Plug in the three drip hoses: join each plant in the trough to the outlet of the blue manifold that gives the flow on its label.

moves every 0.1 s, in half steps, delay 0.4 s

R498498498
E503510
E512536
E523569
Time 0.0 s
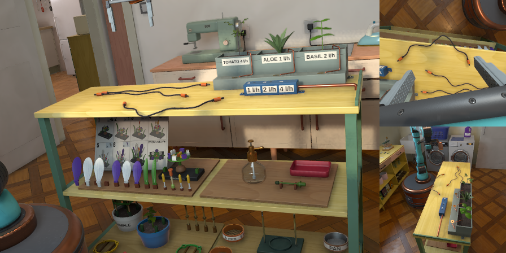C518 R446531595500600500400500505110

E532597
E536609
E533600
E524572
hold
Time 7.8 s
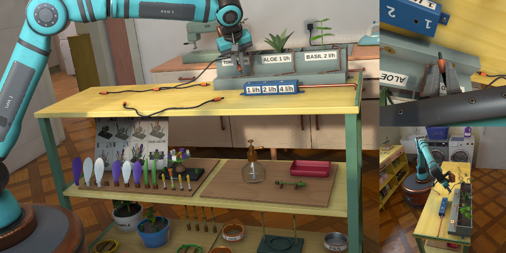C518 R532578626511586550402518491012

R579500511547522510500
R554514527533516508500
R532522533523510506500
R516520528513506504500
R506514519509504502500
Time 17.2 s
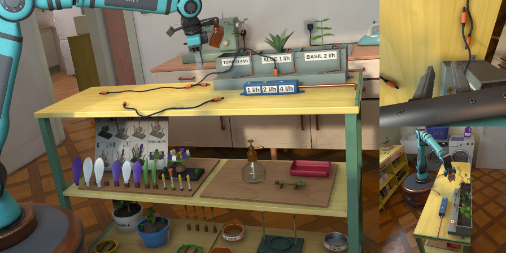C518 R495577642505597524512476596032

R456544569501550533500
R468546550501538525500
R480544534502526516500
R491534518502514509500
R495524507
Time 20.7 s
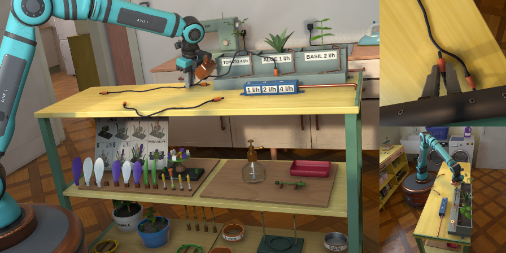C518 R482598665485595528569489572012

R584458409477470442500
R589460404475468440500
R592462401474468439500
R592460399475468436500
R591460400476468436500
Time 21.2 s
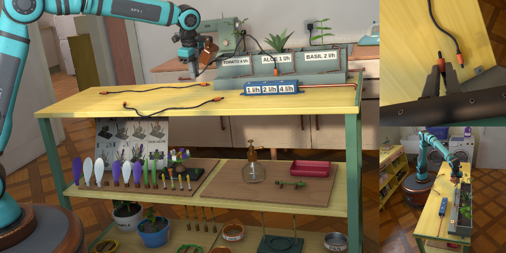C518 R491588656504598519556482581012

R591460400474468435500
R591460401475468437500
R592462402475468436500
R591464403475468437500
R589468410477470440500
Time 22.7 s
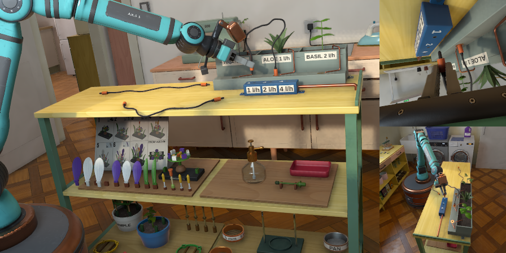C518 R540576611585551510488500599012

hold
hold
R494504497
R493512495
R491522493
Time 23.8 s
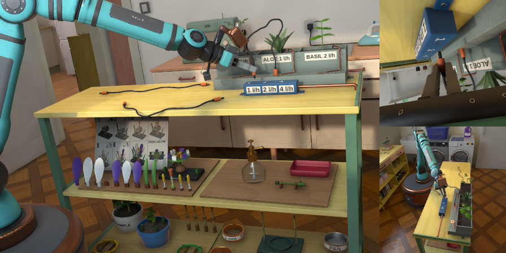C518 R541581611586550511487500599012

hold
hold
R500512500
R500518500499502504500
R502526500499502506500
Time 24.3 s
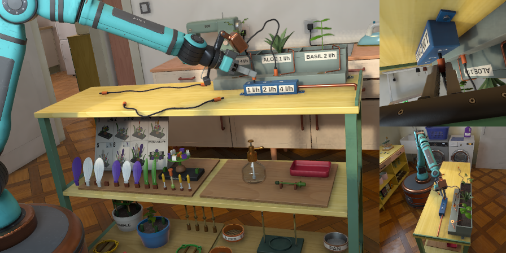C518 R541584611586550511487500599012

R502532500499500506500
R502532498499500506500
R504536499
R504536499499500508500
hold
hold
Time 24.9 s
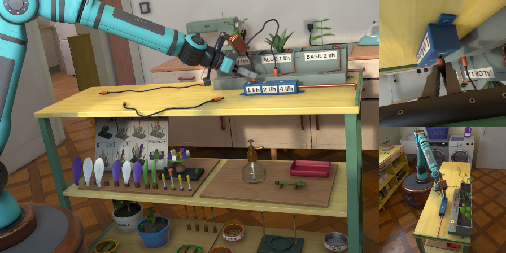C518 R541586611585551511488500599012

hold
hold
R502528500
hold
hold
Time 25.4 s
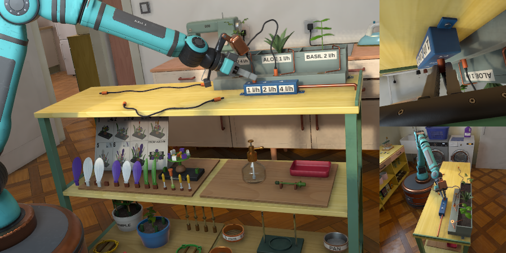C518 R541587611585552511487500599012

hold
hold
R502520498499502504500
R500512498500500502500
R498502498500500500500
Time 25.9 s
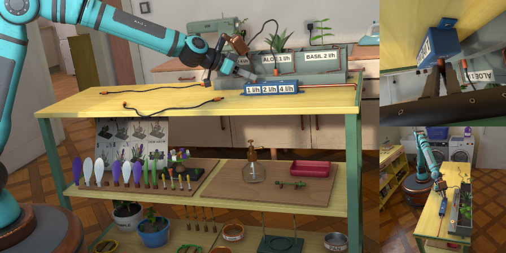C518 R541587611585552511487500599012

R496494497
hold
R496492497
hold
hold
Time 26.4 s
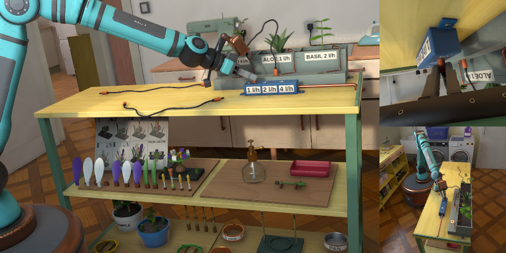C518 R541587611585552512486500599012

hold
hold
R496492497500500498512
hold
hold
R498498500500502500500
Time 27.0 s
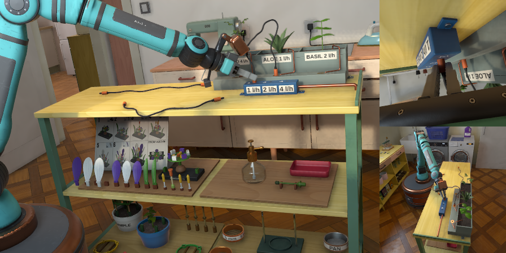C518 R541587611585552511486500599012

hold
R496498499
R488492496
R478486495
R469478492500502502508
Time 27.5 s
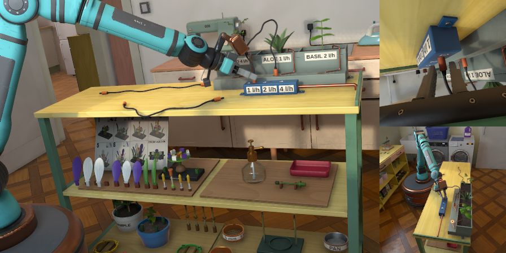C518 R541586611585552511487500599024

R465470487499506506500
R462464483500512512500
R461454473501522524500
R459444464500532538500
R461436459499530544500
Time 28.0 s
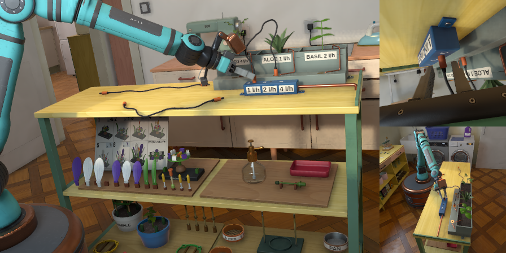C518 R538585610585552510488500599032

R463434459499518544500
R467440463497494536500
R470446465497472528500
R473450469497452522500
R476450472498442518500
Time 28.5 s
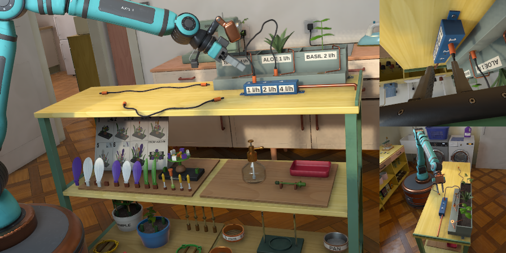C518 R530575604573568497504500600032

R478452472497438516500
R480454475498440516500
R482464479499452512500
R486472485499466508500
R490484492500480504500
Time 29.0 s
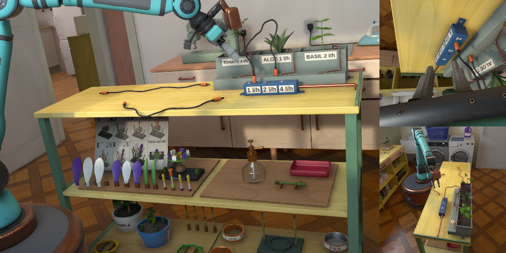C518 R525566598560580508485502599032

hold
R497496496
hold
hold
R499498497501504503500
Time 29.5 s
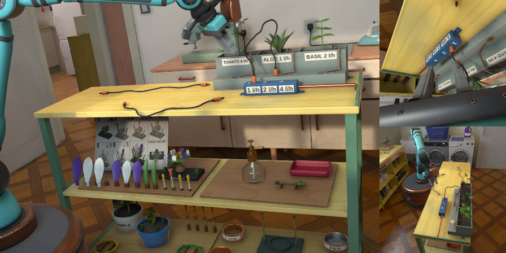C518 R522559594548584524455500589032

R496500498501508503500
R494504499503522508500
R490508502504534511500
R488510501506546516500
R488514504507556520500
R486516504508562521500
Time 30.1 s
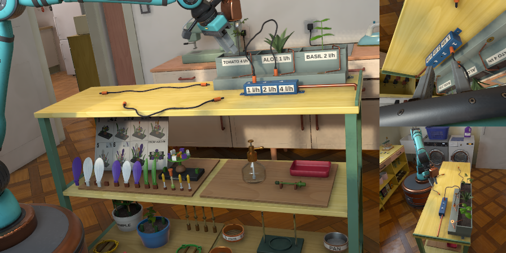C518 R522560594547585523457499590032

R485518505507566522500
R483518504509568524500
R484518503509570524500
R482518505509570526500
R482518505508570525500
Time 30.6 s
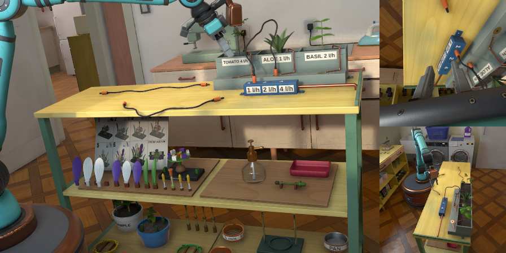C518 R520563595542590512490492599032

R483518504508570525500
R484520504507570525500
R484518503508568525500
R483516503508566524500
R484518505508566524500
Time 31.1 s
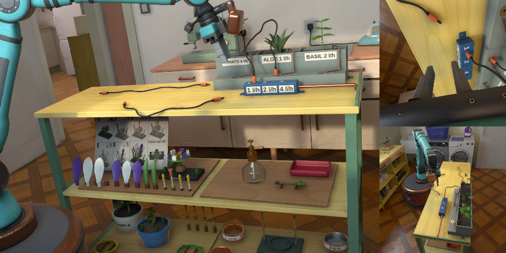C518 R517567596529596500539488591032

R483516505509566522500
R485518505513568519500
R484518505515568513500
R484518504519568507500
R482518505522568501500
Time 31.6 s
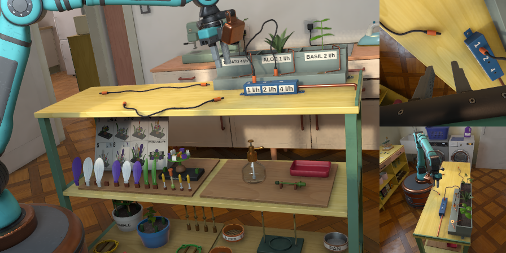C518 R514571597511599496578493562032

R483518505523570495500
R484518506525570492500
R485518506524568489500
R486516505522566489500
R486516505523566489500
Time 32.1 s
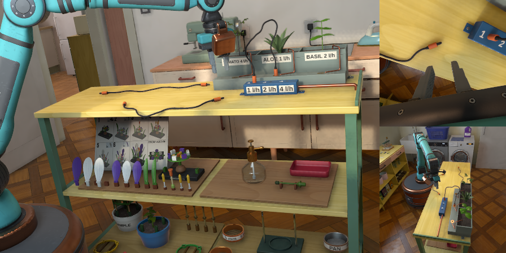C518 R511575599505600505598495519032

R484518504523566490500
R485518504524568490500
R485518505524568489500
R485516505523568489500
R484516505524568490500
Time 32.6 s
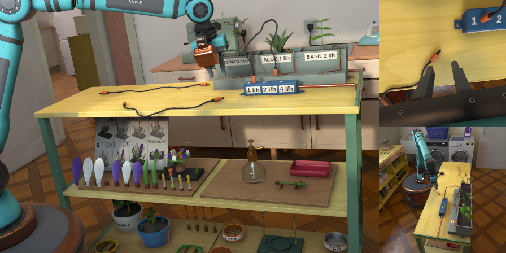C518 R509579600515598515596489475032

R484518505524570489500
R484518504525568488500
R486522504522562490500
R488526503519552491500
R494534503513540494500
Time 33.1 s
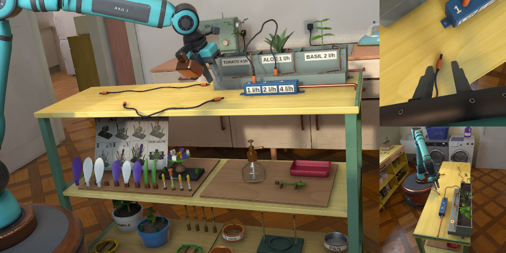C518 R506584602533592520570491429032

R496538503509526495500
R499532502505514498500
R498522499
hold
hold
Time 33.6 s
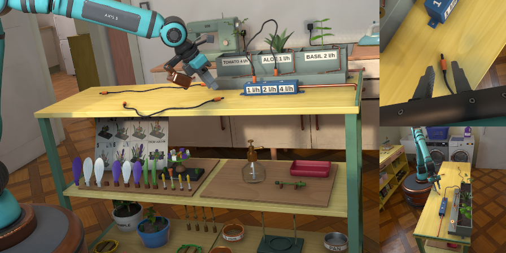C518 R504590603545587517537499407032

hold
hold
R500506500501500498494
R502514501501502496500
R504526501502502494500
R504532501502500494500
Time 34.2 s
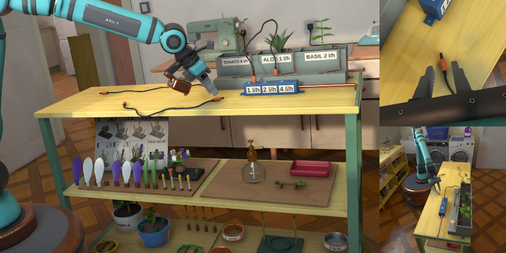C518 R504594603547587516533500406032

R504528501502500494500
R502520501
hold
hold
R499500497
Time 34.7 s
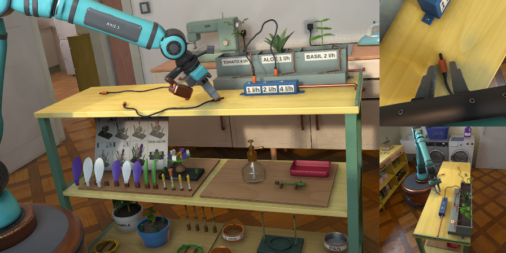C518 R505598603549586517533500406026

R499500497500500500474
hold
hold
hold
hold
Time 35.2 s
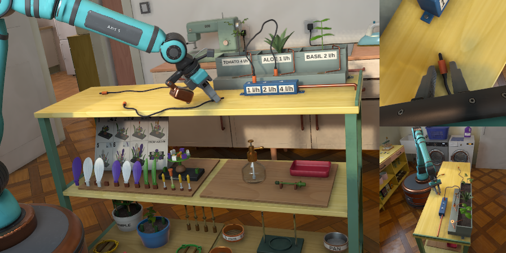C518 R505600603550585517533500406025

hold
R499496497501502503500
R499488497
R501474498504504506500
R501458498504502506500
R503450497501494509500
R506450494495482509500
R512460489487464508500
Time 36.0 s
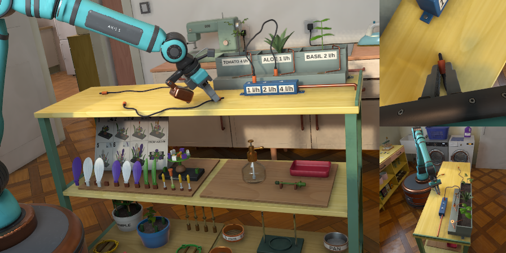C518 R505600603549585517532501405012

R517470487478450507500
R519480486473442506500
R518484487472438506500
R517486487472438506500
R518484486471436505500
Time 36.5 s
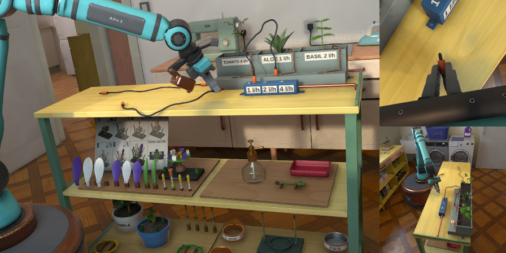C518 R507591602542589520542500409012

R519486485471434506500
R519486485470432506500
R521486484469432505500
R521486485471432506500
R519486484469432505500
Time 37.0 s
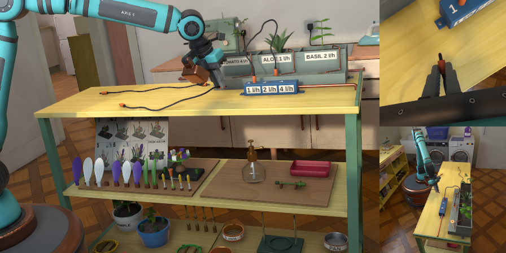C518 R511589600530594517577487437012

R520486485470432506500
R519486485468432505500
R520484485470434506500
R520486484470434505500
R521484484469434506500
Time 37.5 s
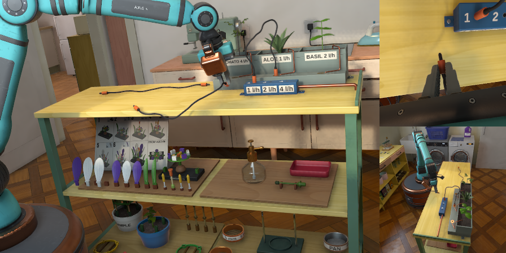C518 R515586597520598509597482483012

R519484483469432505500
R521484485470432504500
R522486487471432502500
R523484490475434496500
R525486495482436491500
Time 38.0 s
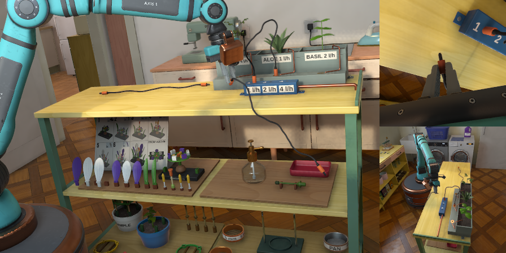C518 R520584594515599495594487532012

R524486499491438483500
R526486502495436476500
R528484505501434470500
R530484508502434469500
R530484508505434469500
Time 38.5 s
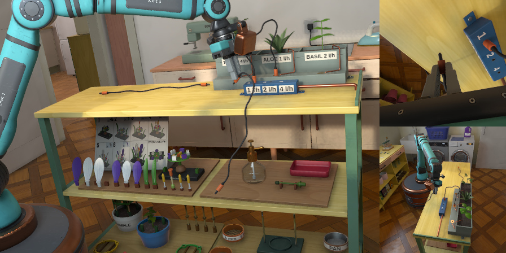C518 R525582593520597486569496572012

R530484508505432469500
R530484508506432468500
R531484507507432468500
R529484508506432467500
R530482507505432466500
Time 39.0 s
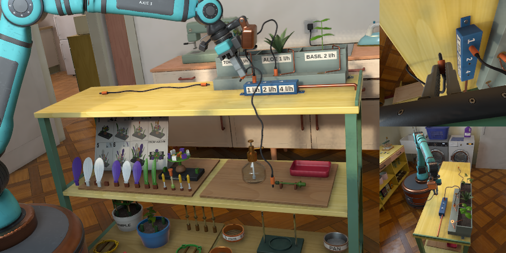C518 R531579594542591501528486595012

R530484508504432466500
R529484507506432467500
R529484508505432468500
R529484507506432468500
R529484508506432467500
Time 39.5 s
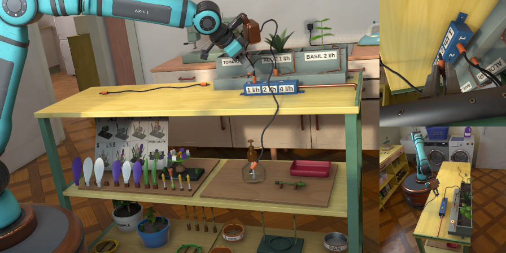C518 R537577596554580527478482596012

R530484510506432468500
R529486508505434468500
R527486509504436470500
R528488511505440472500
R527498518507450478500
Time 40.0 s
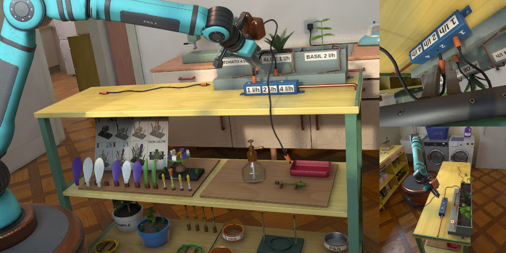C518 R543575598551567554434489575012

R525508527510464485500
R521518534510480493500
R518524536511494500500
R512522530
R508514520505504502500
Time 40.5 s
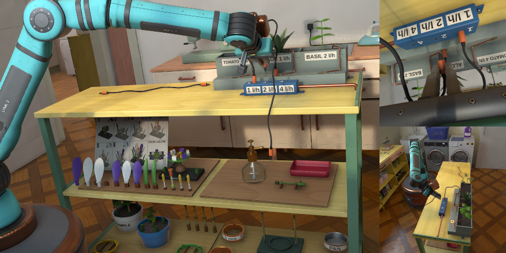C518 R549573601536557574409502542012

R504506509
hold
hold
hold
hold
